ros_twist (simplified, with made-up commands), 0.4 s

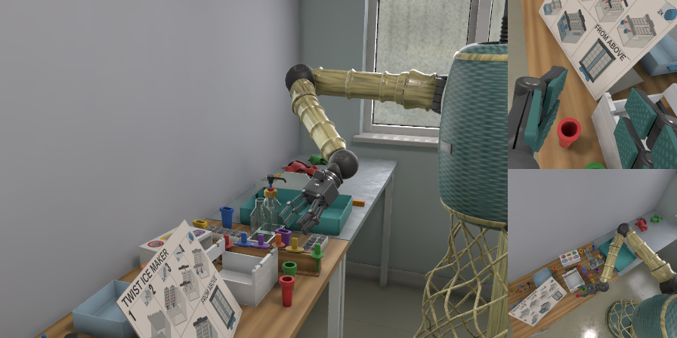R 642 44 1038, 70 45 -55, 53 -85 0, 58. Camera 908 1301 1545, -12 -96 -27, -99 12 -1

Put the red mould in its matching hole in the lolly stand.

twist: {linear: {x: 0.012, y: 0.041, z: -0.192}, angular: {x: -0.01, y: -0.01, z: -0.02}}
gripper: {position: 0.058}
